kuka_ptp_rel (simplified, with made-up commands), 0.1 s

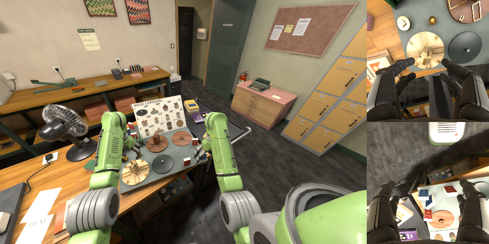R joints 7 -24 95 46 106 164 8, 470 -246 210, 0 0 -100, 0 100 0, 126, tips 18 -74 147, 18 74 147, -18 74 147, -18 -74 147. L joints -3 8 83 19 125 142 -142, 573 172 210, 0 0 -100, 0 -100 0, 53, tips 18 35 147, 18 -34 147, -18 -34 147, -18 34 147. Torso joints 837. Base. Head -14 40. Camera 118 -18 793, 74 -18 -64, -24 -97 0

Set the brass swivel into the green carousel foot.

R: PTP_REL {A1 0.03, A2 -0.30, A3 0.21, A4 0.14, A5 -0.02, A6 0.03, A7 -0.05}
L: PTP_REL {A1 -0.01, A2 -0.28, A3 0.30, A4 0.06, A5 -0.08, A6 0.09, A7 -0.06}
L: GRIP(53.5)
SET_base({forward 10.5, left 8.9, turn_left -2.40})
